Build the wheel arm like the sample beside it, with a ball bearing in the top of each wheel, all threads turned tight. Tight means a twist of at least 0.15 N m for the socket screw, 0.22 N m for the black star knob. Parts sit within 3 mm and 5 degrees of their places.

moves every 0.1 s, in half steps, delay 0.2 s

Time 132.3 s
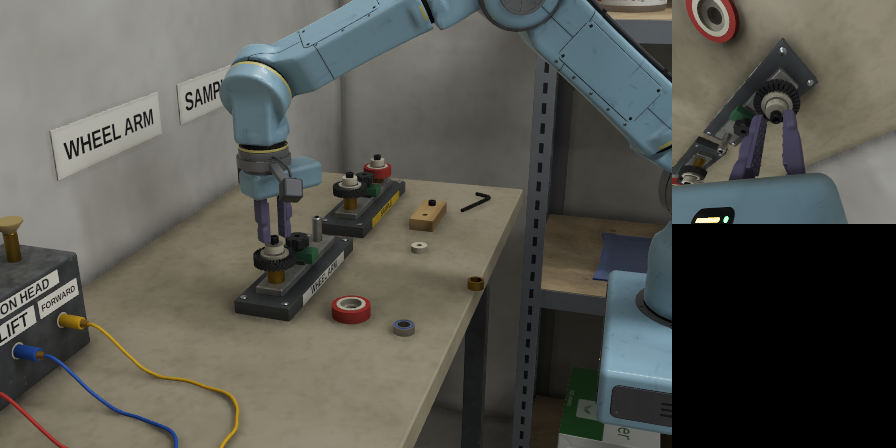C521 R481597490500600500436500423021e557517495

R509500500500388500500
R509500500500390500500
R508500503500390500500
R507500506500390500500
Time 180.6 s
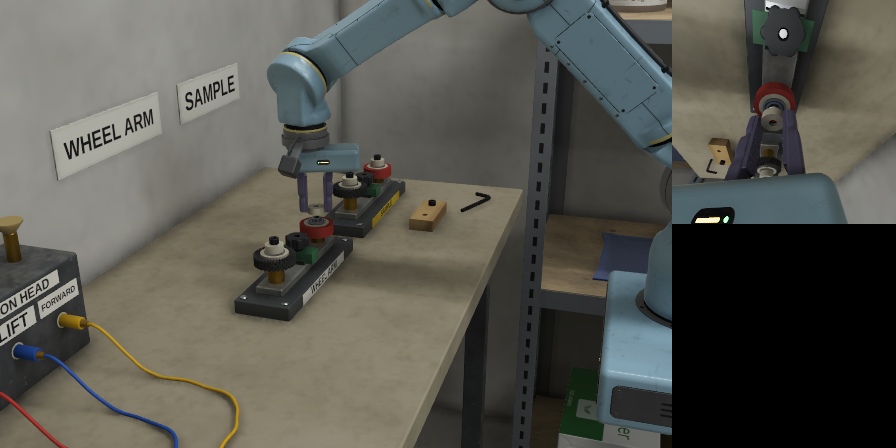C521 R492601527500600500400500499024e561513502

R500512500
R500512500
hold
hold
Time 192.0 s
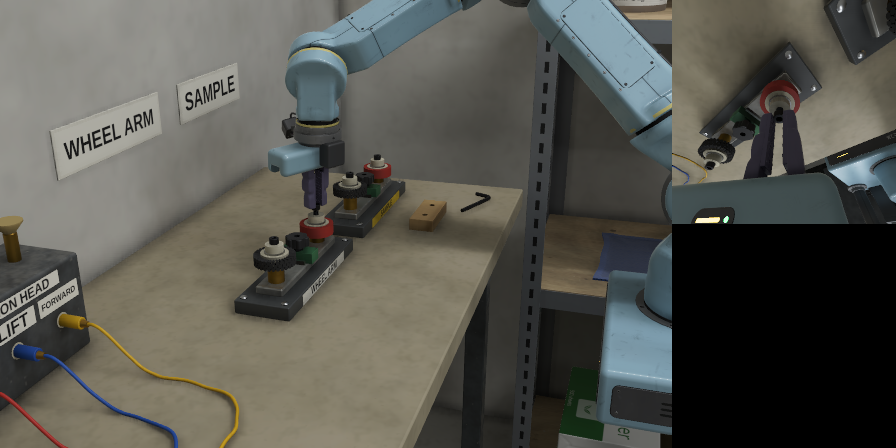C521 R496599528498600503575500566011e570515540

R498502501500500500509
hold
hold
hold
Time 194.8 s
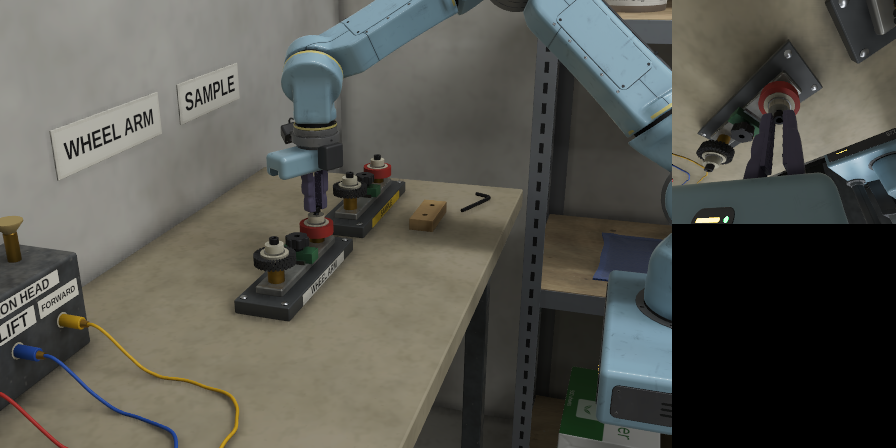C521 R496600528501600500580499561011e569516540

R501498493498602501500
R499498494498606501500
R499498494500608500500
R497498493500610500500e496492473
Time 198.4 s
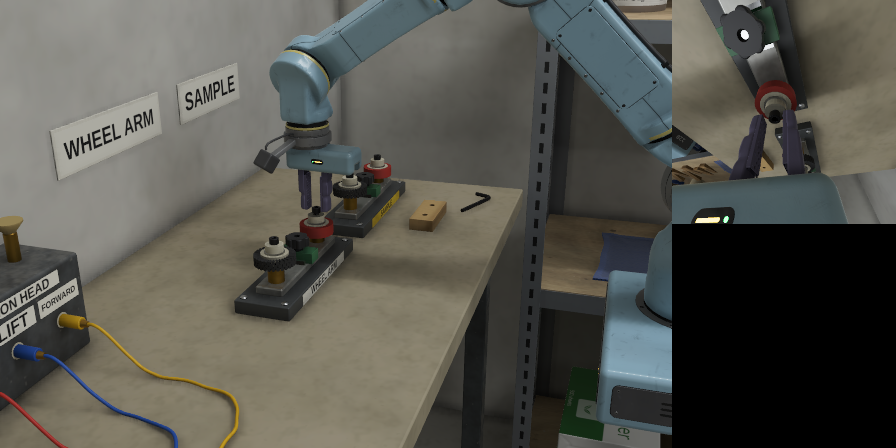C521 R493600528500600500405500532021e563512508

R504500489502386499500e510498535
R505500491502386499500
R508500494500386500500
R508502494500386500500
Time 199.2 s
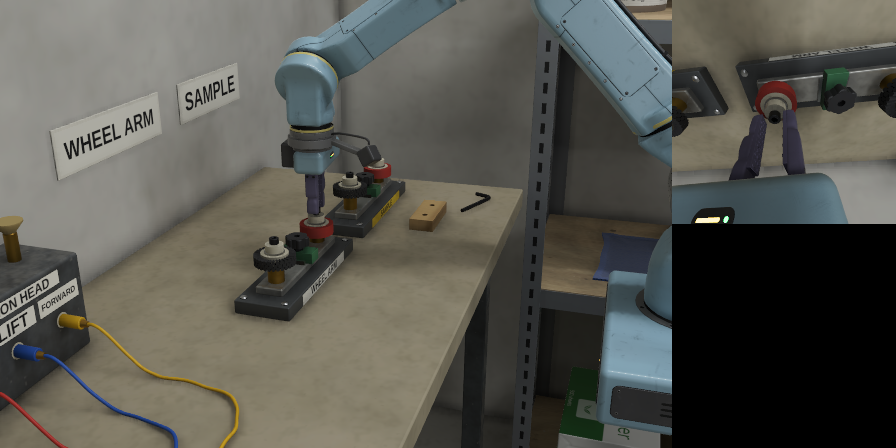C521 R495600525500600500496500400021e567511523

R507500506500390500500
R507500506500392500500
R505500506500394500500
R504500509500396500500
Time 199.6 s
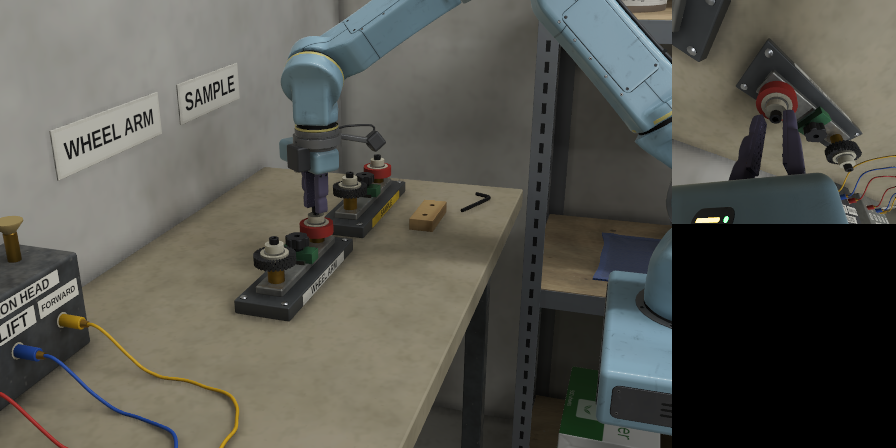C521 R497600526500600500572500431021e569512530

R502502510500396500500
R500502509500396500500
R497500508500396500500
R494500505500396500500e498518534
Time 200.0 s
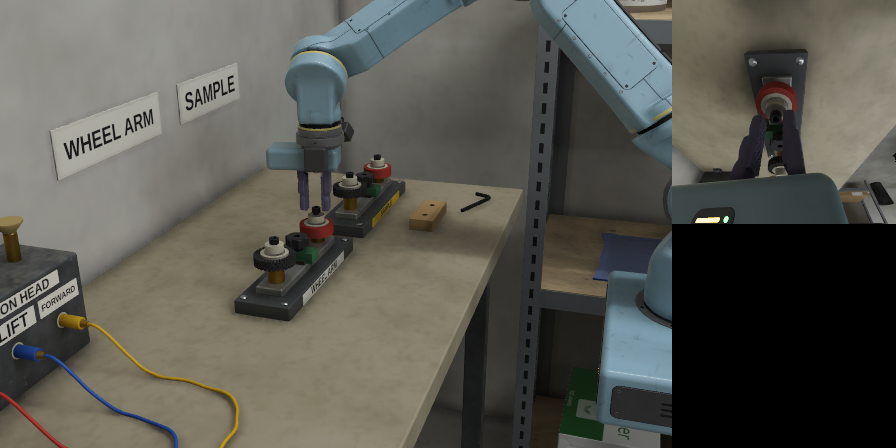C521 R497600527500600500600500503021e570514536

R493500503500414500500e497518528
R494500501500458500500e497510512
R497500499500488500479
hold
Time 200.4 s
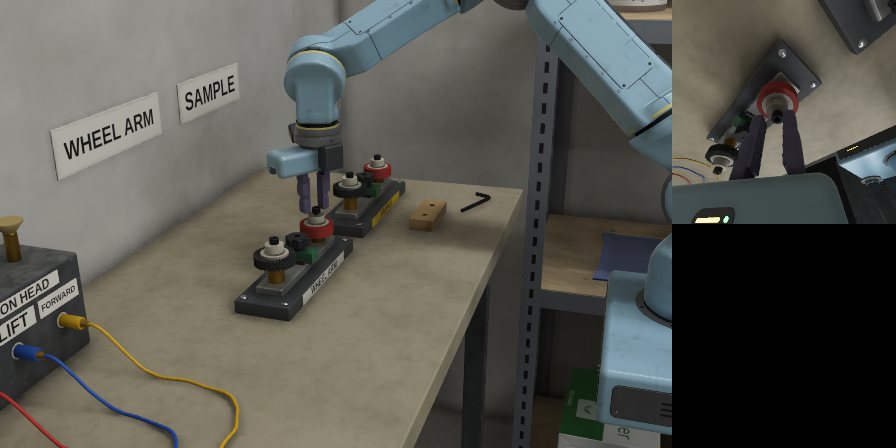C521 R496600529500600500576500565021e570517542

R500500500
hold
hold
hold
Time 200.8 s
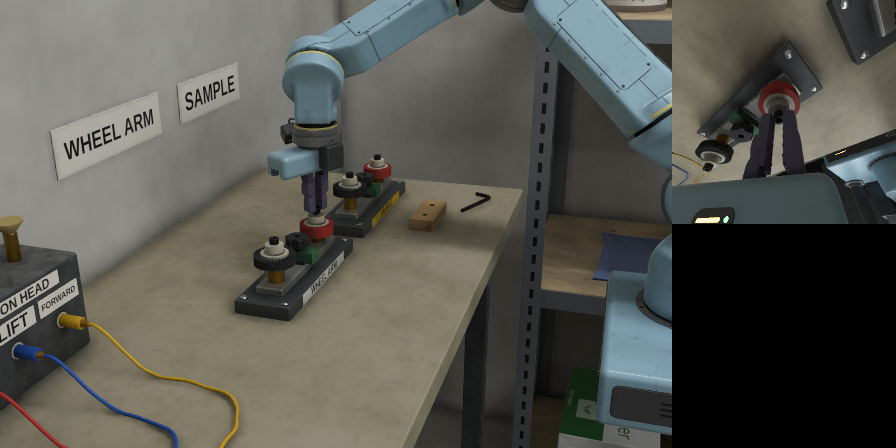C521 R496600528500600500575500566011e570517542

hold
hold
R501500497500544500500
R503500497500588500500
R502500495500604500500
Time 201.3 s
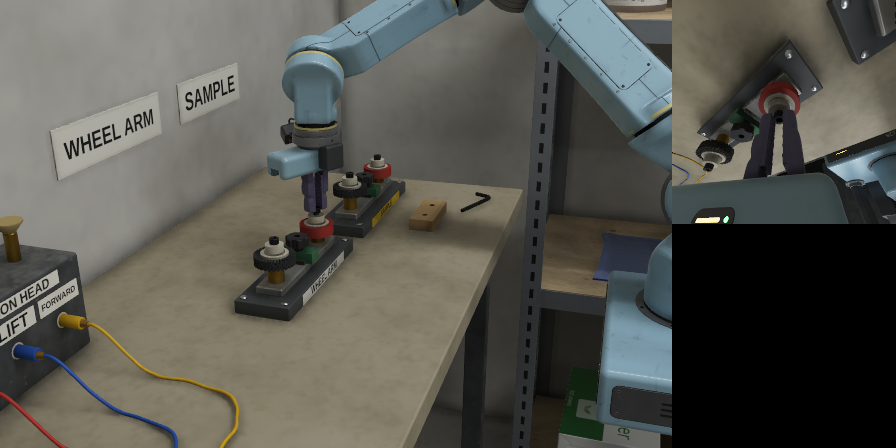C521 R496600528500600500578500563011e570516541

R501500493500602500500
R499500494500604500500
R499500494500608500500
R497500493500610500500
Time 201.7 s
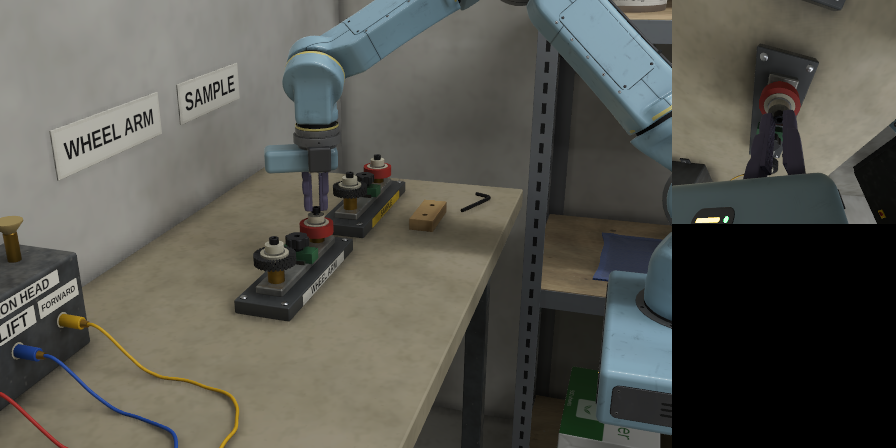C521 R496600527500600500599500490011e569513534

R495500494500610500500
R495500494500608500500
R494500496498608501500
R494500496498610501500e494496477
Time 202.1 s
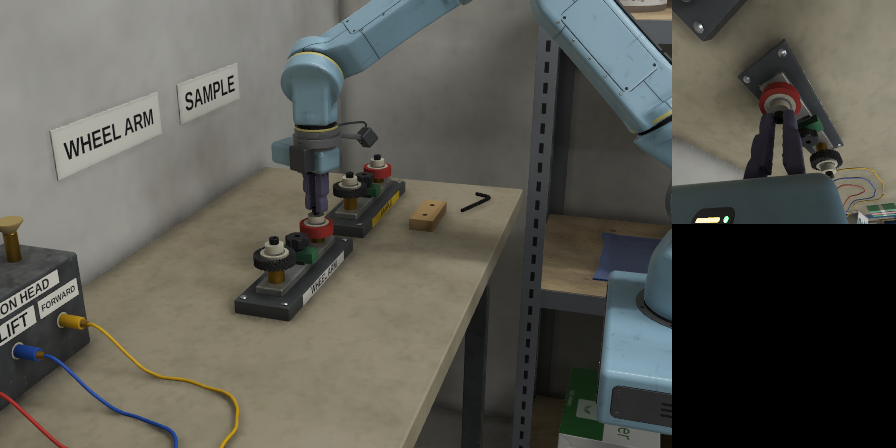C521 R496601526501600500560500420011e568512527

R492500497500608500500
R493500499500608500500
R494500501500612500500
R493500503500614500500
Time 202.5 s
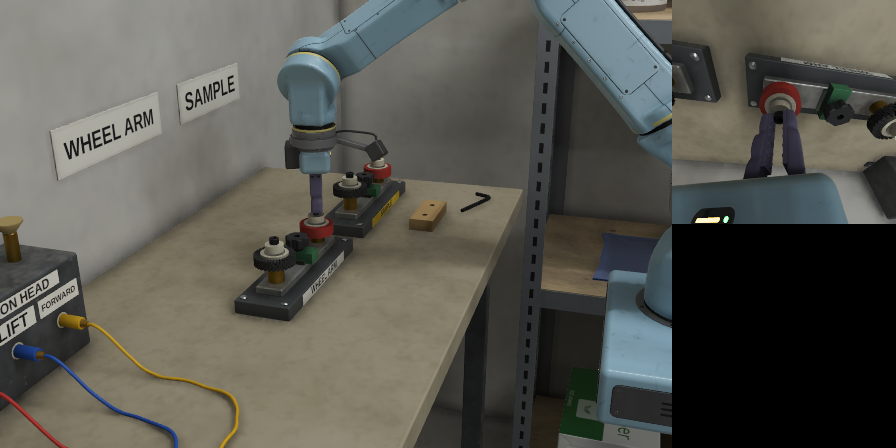C521 R495601526500600500481500402011e567511521

R493500503500616500500
R495500504501614502500
R496500506501616502500
R497500508498614501500
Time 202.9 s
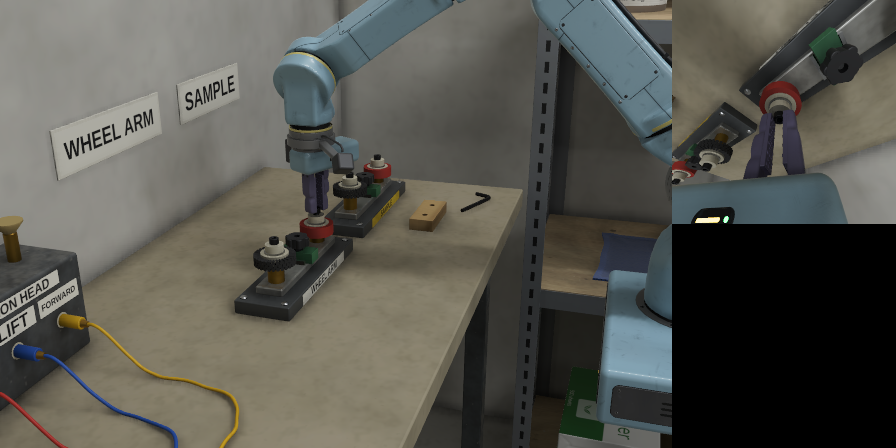C521 R494601526500600500413500451011e565511513

R499500507498614501500
R502500508500614500500
R502500508500616500500e495504474
R503500507500614500500
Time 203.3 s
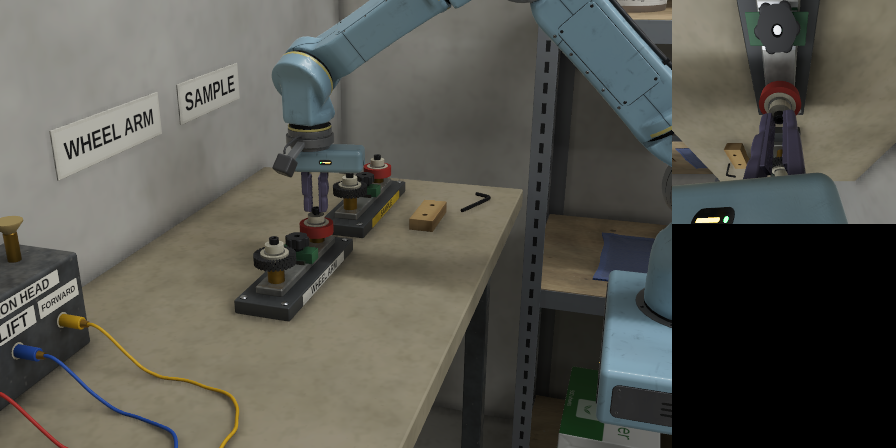C521 R494601528500600500406500535011e563512506

R505500506500614500500
R504500505500600500500
R503500503500556500500
R501500502501518502510
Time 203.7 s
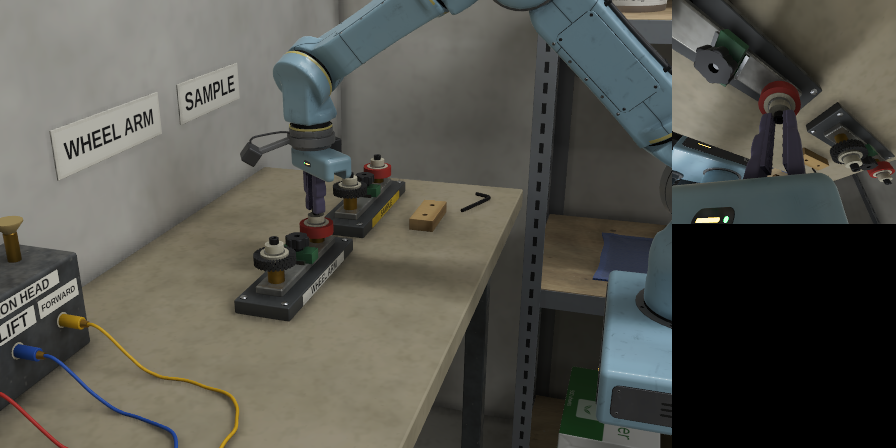C521 R494601529500600500465500594011e562513500

hold
hold
hold
R500500500499484498500
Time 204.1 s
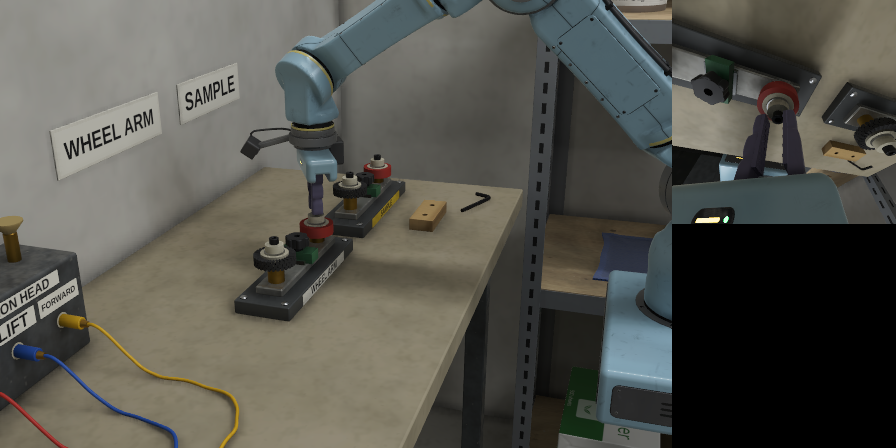C521 R495601529499600500481500598021e562513499

R495500502499442498500
R491500504500402500500
R493500499501388502500
R495500494500386500500
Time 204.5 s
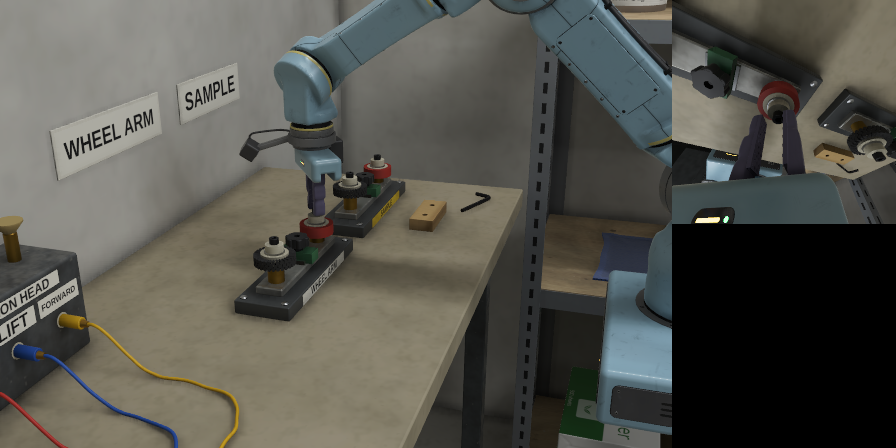C521 R494601529500600500462500593021e561513501

R496500491502384499500
R496500491502386499500
R499500489500386500500
R502500490500388500500
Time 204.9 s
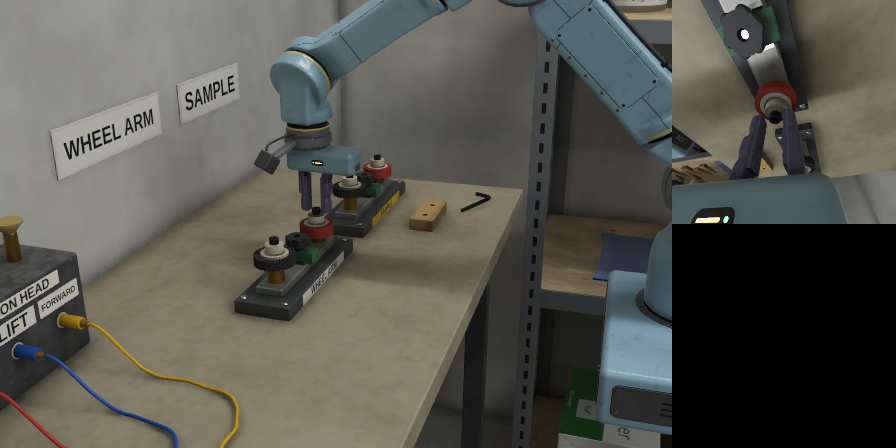C521 R493601528500600500405500531021e563512508

R505500491500386500500
R505500491502384499500
R506500495502386499500
R508500494500386500500e512498536
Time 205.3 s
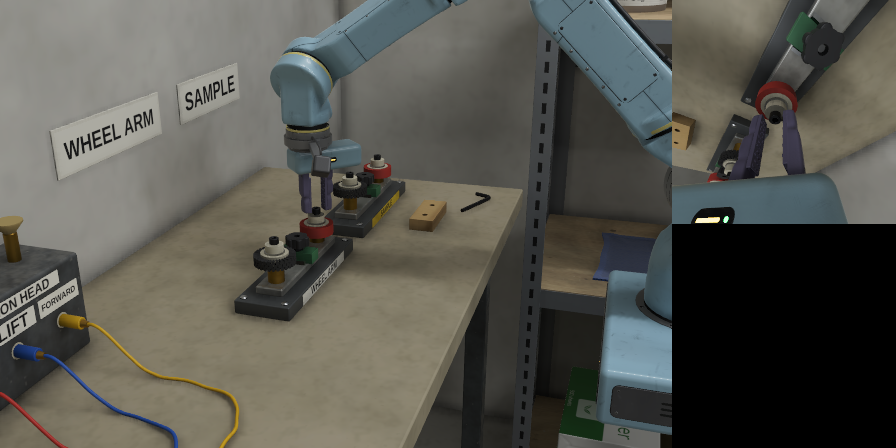C521 R493601526500600500421500439021e565511516

R509500496500386500500e513500538
R509500500500384500500
R509500500500388500500
R510500502500390500500
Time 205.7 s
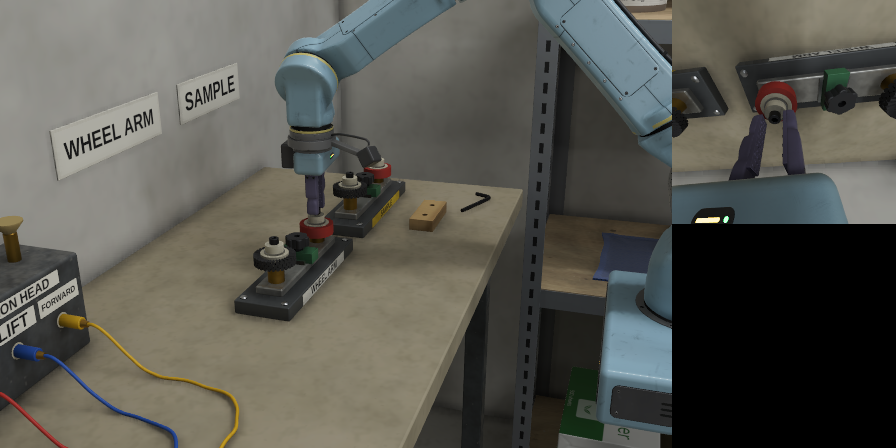C521 R495601525500600500496500400021e567511524

R509500505502392499500
R505500506502392499500
R504500509500392500500
R504502509500394500500
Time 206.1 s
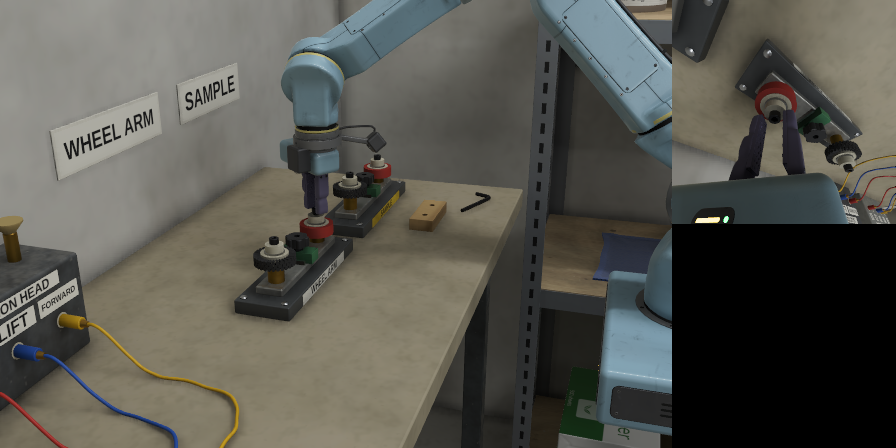C521 R497601526500600500572500430021e569512530

R504500509500394500500
R500500509500396500500
R497500508500396500500
R494502505500396500500
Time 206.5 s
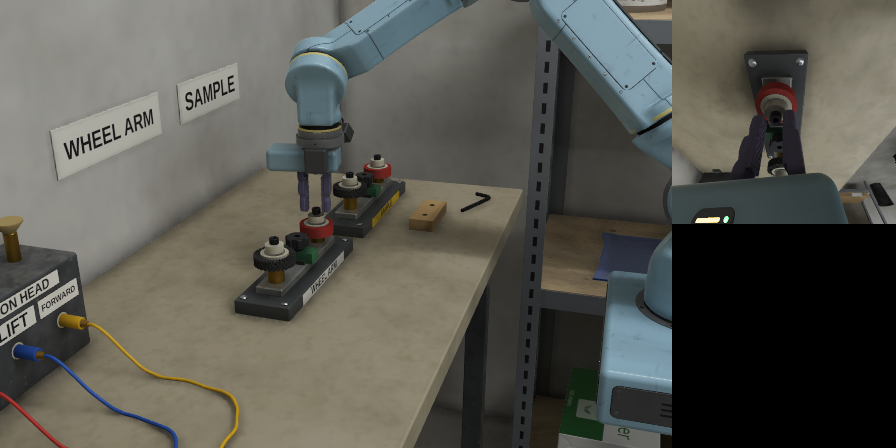C521 R497600527500600500600500503021e570514537

R493500503500414500500e495518528
R495500502500456500500
R496500500500490500479
R499500498
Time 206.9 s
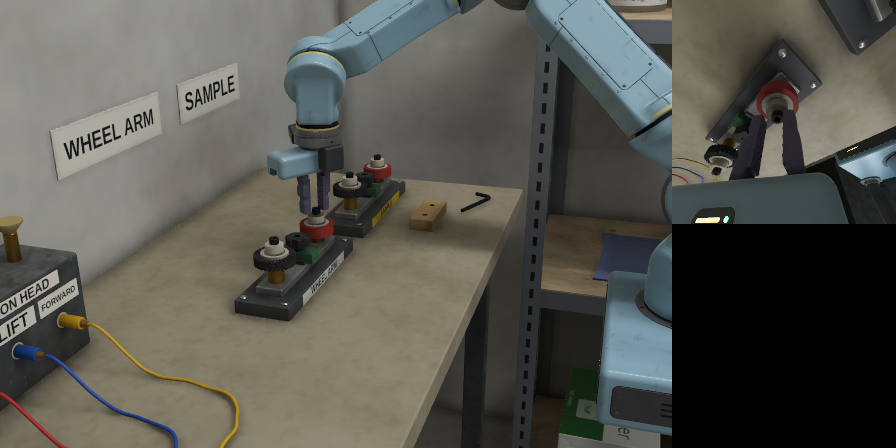C521 R496601528500600500578500562021e570517541

hold
hold
hold
hold
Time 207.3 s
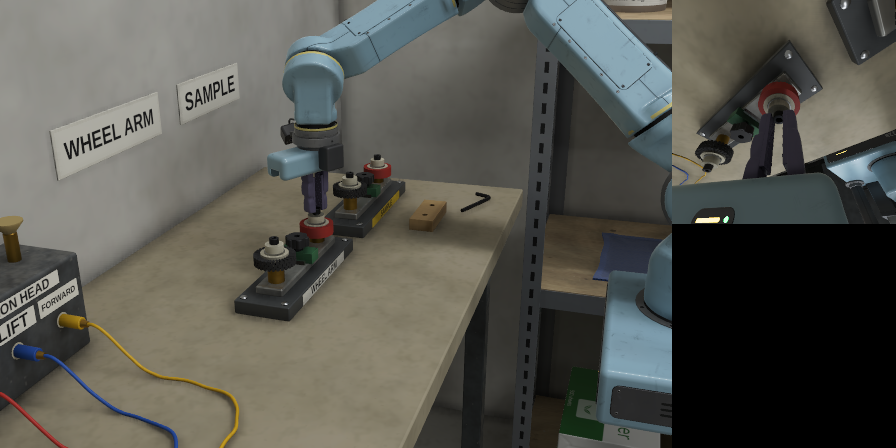C521 R496601528500600500575500566011e570517542

hold
hold
R501500497500544500500
R503500497500588500500
R502500495500602500500
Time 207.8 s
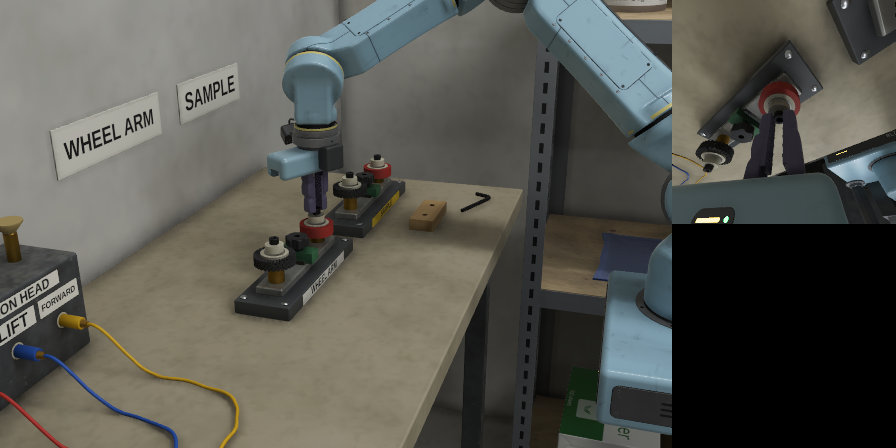C521 R496601528500600500578500562011e569517542

R502500495500604500500
R499500494500604500500
R499500494500608500500
R497500493500608500500
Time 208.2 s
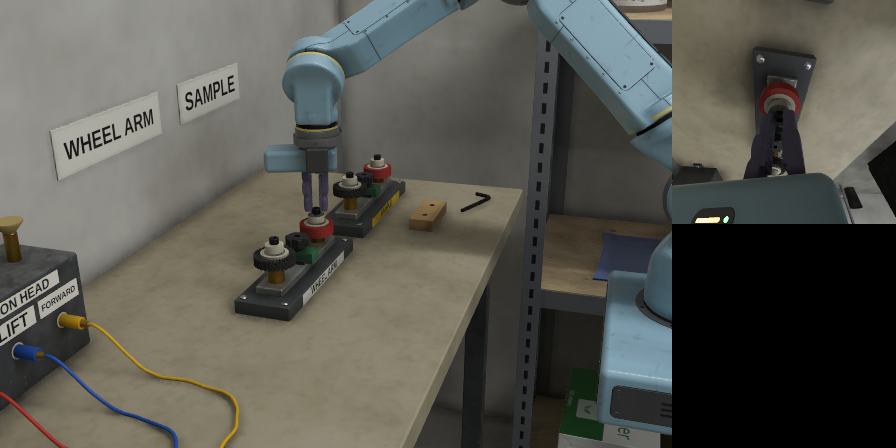C521 R496601527500600500598500480011e569514534

R497500493500610500500
R495500494500610500500
R494500496500608500500
R494500496501608502500
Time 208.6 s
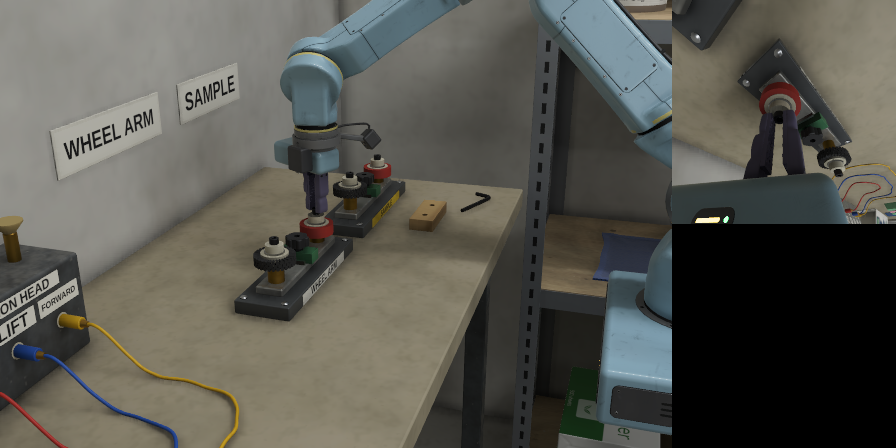C521 R496601526501600500559500420011e568512529

R493500499501610502500e494498477
R493500499500610500500
R494500501498612501500
R493500503498614501500
